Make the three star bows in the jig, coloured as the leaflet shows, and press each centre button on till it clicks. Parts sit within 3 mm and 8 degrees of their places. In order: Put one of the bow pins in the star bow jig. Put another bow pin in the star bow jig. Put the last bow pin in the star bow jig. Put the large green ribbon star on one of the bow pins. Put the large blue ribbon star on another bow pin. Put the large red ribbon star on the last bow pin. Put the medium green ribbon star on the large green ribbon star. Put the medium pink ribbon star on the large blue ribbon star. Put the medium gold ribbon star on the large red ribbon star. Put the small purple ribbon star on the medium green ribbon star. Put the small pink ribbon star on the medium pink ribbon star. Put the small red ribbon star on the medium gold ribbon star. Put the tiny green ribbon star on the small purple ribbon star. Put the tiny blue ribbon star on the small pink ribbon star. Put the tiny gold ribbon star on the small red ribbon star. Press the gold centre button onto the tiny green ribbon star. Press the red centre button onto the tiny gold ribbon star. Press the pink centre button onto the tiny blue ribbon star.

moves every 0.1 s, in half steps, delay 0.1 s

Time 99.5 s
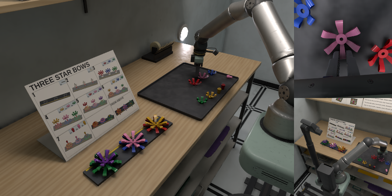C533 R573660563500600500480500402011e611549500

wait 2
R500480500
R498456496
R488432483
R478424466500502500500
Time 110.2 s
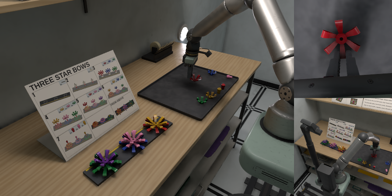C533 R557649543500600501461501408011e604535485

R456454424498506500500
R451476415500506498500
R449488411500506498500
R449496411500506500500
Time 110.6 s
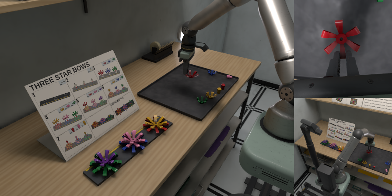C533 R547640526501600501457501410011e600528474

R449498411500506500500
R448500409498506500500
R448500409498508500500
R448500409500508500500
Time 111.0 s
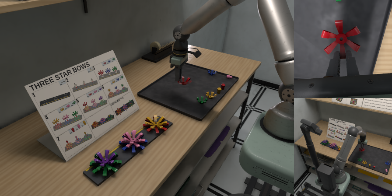C533 R534640503500600500452500412011e594525466

R448500409500508500500e477496470
R449500411500506502500
R449500411500506502500
R446500409500506500500
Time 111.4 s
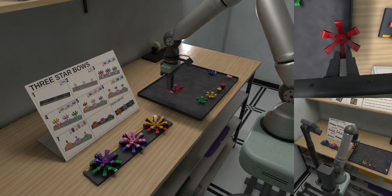C533 R522640483500600501447501415011e588525459

R446500409498506500500
R449502411498506500500
R449506413500506500500
R451514417500504500500
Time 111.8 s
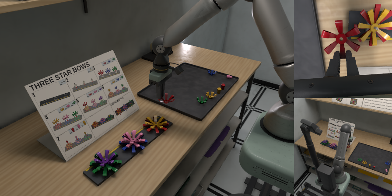C533 R511640466500600500444500417011e580526451

R458518426500504500500
R473524450
R485528475
R495518492
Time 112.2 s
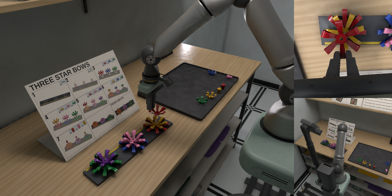C533 R503646452501600501442501419011e573530448

hold
hold
hold
R500510500500502500500
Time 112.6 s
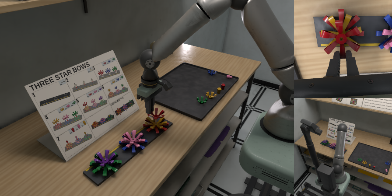C533 R503646452500600500442501419011e572530448

R500520500500504500500
R500526500
R500528500
R500524500
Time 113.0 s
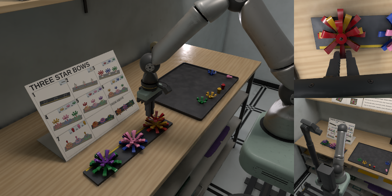C533 R503652452500600500440501420011e570532448

R500516500
R500508500
R500504500
hold
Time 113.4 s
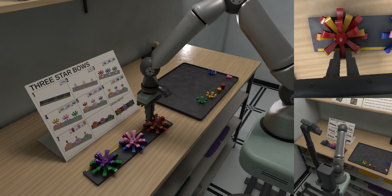C533 R503654452500600500440501420011e569533449

hold
R500500500500500500510
hold
hold
hold
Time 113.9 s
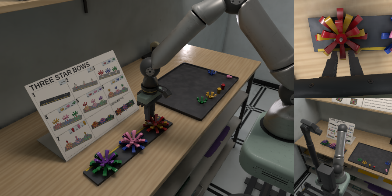C533 R503654452500600500440501420021e569533449

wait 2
R502480502
R509460507500500500503
R533456527
R557462546500498500500
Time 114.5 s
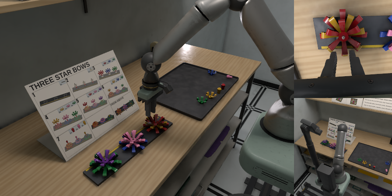C533 R506647455500600501440501420024e574529449

R570474559500496500500
R577486563500496500500e557474524
R577496565498496500500
R579498564500494500500
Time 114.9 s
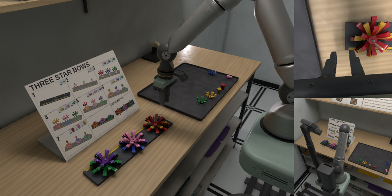C533 R523644468500600500443500418024e587523453

R579500564500494498500
R579500564500494498500
R577500565500494500500
R577502563500496500500
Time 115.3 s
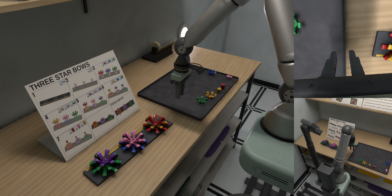C533 R541643482500600500447500415024e598519456

R579508564500496498500
R577514563500496500500
R568524555500496500500
R557534546
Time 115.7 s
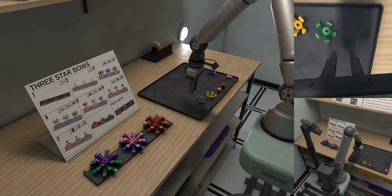C533 R558647495500600500450499414024e605519460

R533538529502498500500
R513534511
R502520502
hold
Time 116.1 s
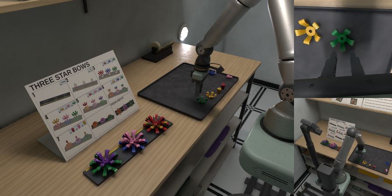C533 R562654499500600500450500413024e604522465

hold
R500500500
R500502500
R500514500
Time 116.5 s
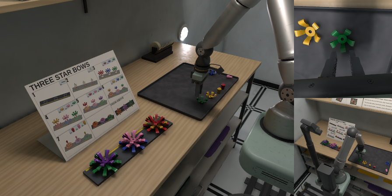C533 R562654499500600500450500413024e604522465

R500526500498498500500
R498528500
R500522500500500500500
R500512498
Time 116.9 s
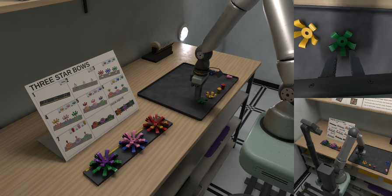C533 R562659499500600500451500413024e601524469

hold
hold
R500500500500500500482
hold
hold
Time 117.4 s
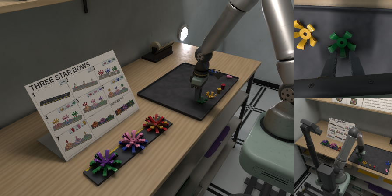C533 R562660499500600500451500413012e601525469

hold
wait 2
R500478500
R498454498
R486434485
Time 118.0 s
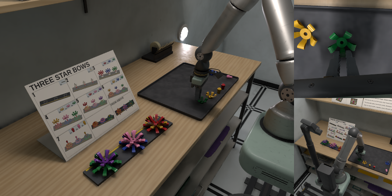C533 R562655499500600500451500413011e603522466

R471424471500502498500
R453436451500504498500
R437458438500504500500
R431476431500504500500
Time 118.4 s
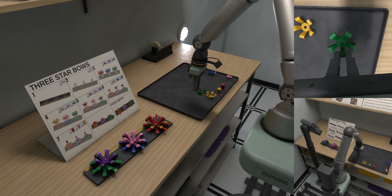C533 R554642491500600500449500414011e604517455

R428488427498504500500
R428496425498504500500
R428500425500504500500e465510492
R428500425500504502500
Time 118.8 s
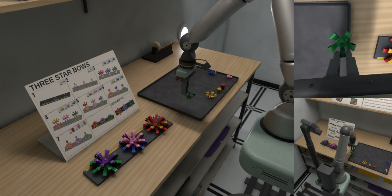C533 R538640474501600500447500416011e597518451

R426500425500506502500
R426500425500506500500
R428500425498506500500
R428500427498506502500
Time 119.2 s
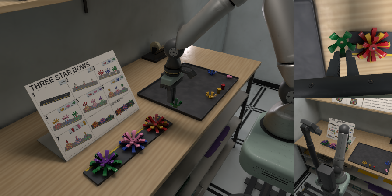C533 R521640458501600500443500418011e587521448

R428500427500506502500
R426500425500506500500
R426500425500504500500
R428502427500504500500
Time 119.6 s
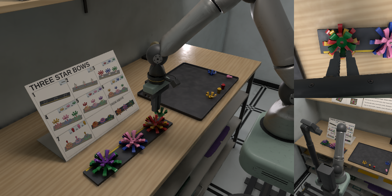C533 R502640440500600500439500421011e575527443

R428500425500506502500
R428500425500506502500
R428500425500506500500
R428500427498504500500
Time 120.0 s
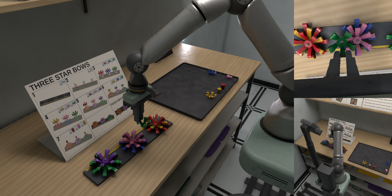C533 R488639425500600500436500423011e563535436

R428502427498504502500e449550469
R428504425500504502500e448556465
R428506427500504502500
R433512430
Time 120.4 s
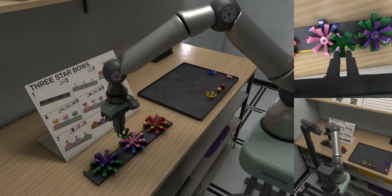C533 R471640409500600500433500426011e551548428

R442518440500502500500
R460524460500502500500
R480528480
R493516493
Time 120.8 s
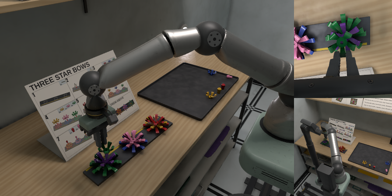C533 R460645398500600500432500427011e544560421

R498506498
hold
hold
R500512500500502500500
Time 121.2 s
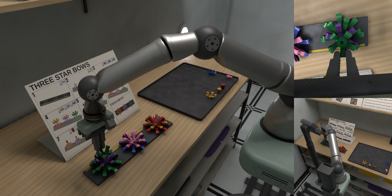C533 R460646398500600500432500427011e543560421

R502524500
R502528500500502500500
R500522500
R500512500
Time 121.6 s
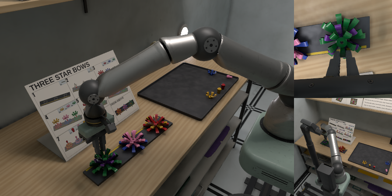C533 R460651398500600500431500428011e542562420

R500504500
hold
hold
R500500500500500500510
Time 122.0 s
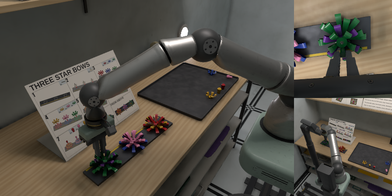C533 R460652398500600500431500428011e542562420

hold
hold
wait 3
R503480506
R510462515500500500503
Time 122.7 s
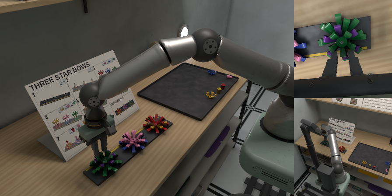C533 R460651398500600500431500428021e543561421

R530464541
R549476567
R559484584
R561490586
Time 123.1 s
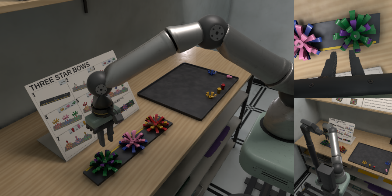C533 R470644411499600500431499428024e551548429

R561496586
R561500586e541458552
R561500586500498498500
R559500586
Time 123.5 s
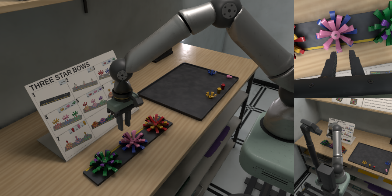C533 R482644428499600499431499427024e561538440

R561500586
R561500586
R561500586
R561500586
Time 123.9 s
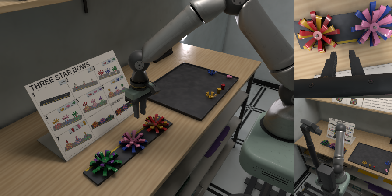C533 R496644447500600499432499427024e571531448

R561498586500498500500
R561500586
R561500586
R561500586
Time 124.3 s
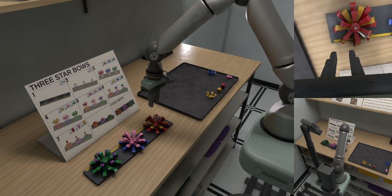C533 R512644468500600499432499426024e581527455

R561500586
R559500586502498500500
R561500586e538496534
R561500586
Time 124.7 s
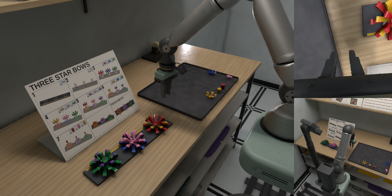C533 R524644485500600500433500426024e589525461

R561500586
R561500586
R561500586500498500500
R561500586
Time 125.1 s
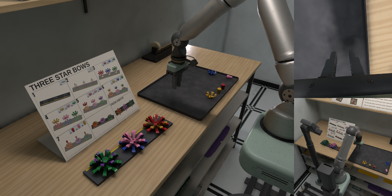C533 R538644504500600500433500426024e597525468

R561500586
R561500586
R561500586
R561500586
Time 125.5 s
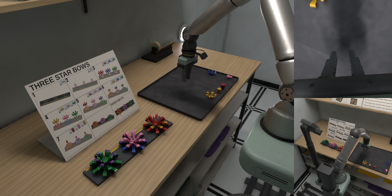C533 R553643523499600500434499425024e604527476

R561500586500498498500
R561500586
R561502586
R561500586e534526541
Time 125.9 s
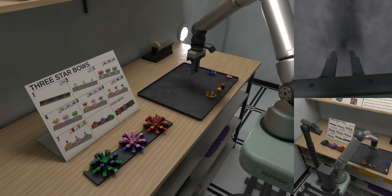C533 R567643542500600499435500424024e609532484

R561500586
R561502586
R559508586502498500500
R559512584
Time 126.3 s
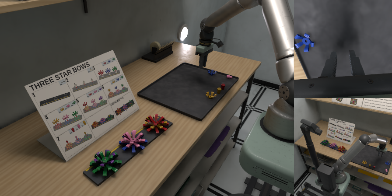C533 R581644561500600499435500424024e616540494

R554524575
R545536564
R528540541
R512536517
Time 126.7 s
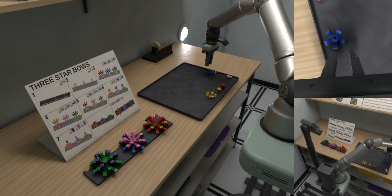C533 R592650577500600500435500424024e620550502

R502520504
R502506502
hold
hold
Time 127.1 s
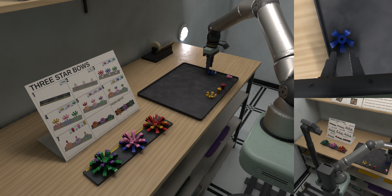C533 R593654578500600500435500424024e620552503

R498514500
R498526500
R500528500
R500522500
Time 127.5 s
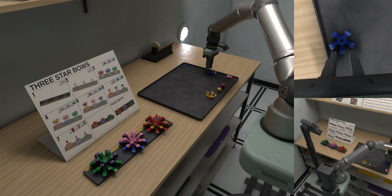C533 R593658578500600500435500424024e619554504

R500512500
R500504500
R500500500500500502482
hold
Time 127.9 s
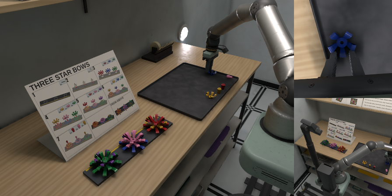C533 R593660578500600500435500424022e619554505

hold
hold
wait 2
R500476500
R498452496
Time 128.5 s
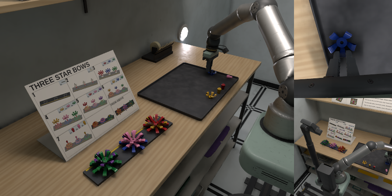C533 R593658578500600500435500424011e620553504

R486430479
R472422461
R457436438
R446458421
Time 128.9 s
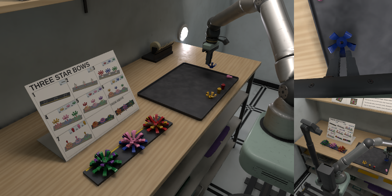C533 R585642567499600501435500424011e618542495

R439478414498502498500
R439490412e482462458
R439496412
R439498410
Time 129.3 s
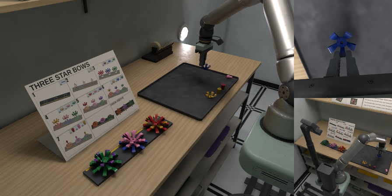C533 R573640550500600500434500425011e613532485

R436500408
R439500412
R439500412500502502500
R439500410
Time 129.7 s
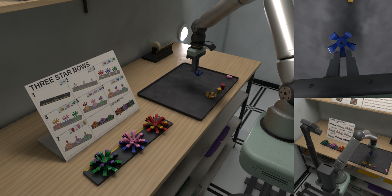C533 R559640530500600500434500425011e607527476

R439500410
R439500412
R437500412
R439500410
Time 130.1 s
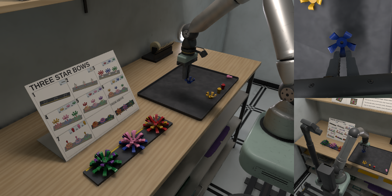C533 R544640511500600500434500425011e600524468

R439500410498502500500
R439500412
R437500410e471502475
R437500410500500500500e469504475
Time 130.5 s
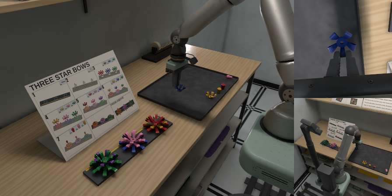C533 R530640491500600500433500426011e593523461

R439500412e465504473
R439500410e463506474
R439500410500502500500e463508474
R439500412
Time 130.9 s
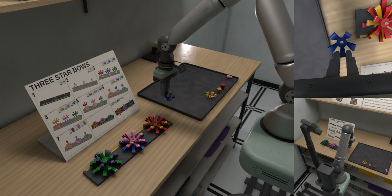C533 R514640468500600500432500426011e585525455

R439500412
R437500410
R437500410
R439500412
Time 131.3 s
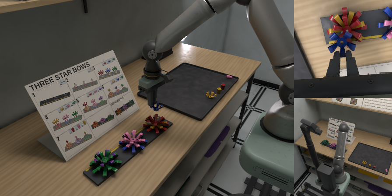C533 R501640451500600500432500426011e575528448

R439502412
R439506412
R441512416500502502500
R448518425
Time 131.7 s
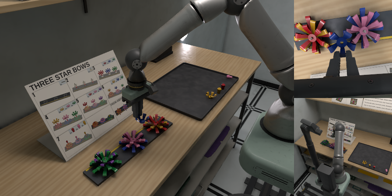C533 R486641430500600500432500427011e564535440

R465524449
R481528474
R493518491
hold
